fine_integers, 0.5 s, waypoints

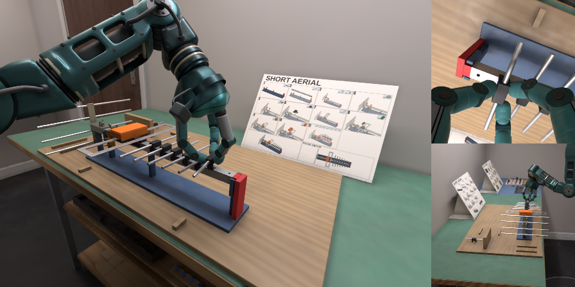R 323 -153 141, 19 -10 -98, 17 98 -7, 16, tips 0 -17 152, 13 7 151, -14 8 151. Base. Camera 19 -361 315, 77 51 -38, 56 -82 5
32320,-15319,14118,2402,29309,-1266,1581,0,-1694,15219,1299,750,15106,-1445,834,15121,0,0,0

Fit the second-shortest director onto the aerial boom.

32726,-15413,13469,2601,29215,-424,85,0,-662,14734,1315,359,15004,-1127,224,14928,13,0,0
